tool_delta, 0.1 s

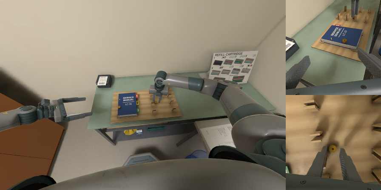R 115 692 458, 0 100 0, 99 0 -16, 34. L -369 571 337, 69 53 50, 59 0 -81, 128. Base. Head -8 53. Camera 737, 0 80 60, 100 0 0

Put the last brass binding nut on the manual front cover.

R501499505 L500500500 B500500500
